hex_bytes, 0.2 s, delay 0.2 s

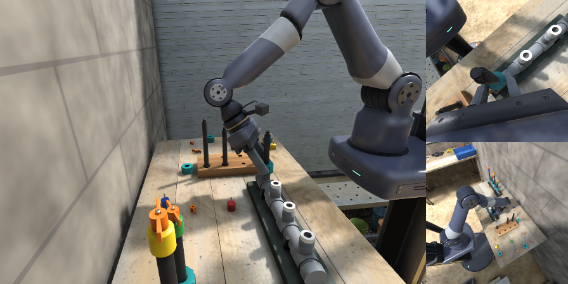R 125 305 548, 52 83 -20, -36 0 -93, 37. Base. Camera 401, -1 39 92, 100 4 0

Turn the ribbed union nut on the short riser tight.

8057F78045E4801B1EBDC800800800
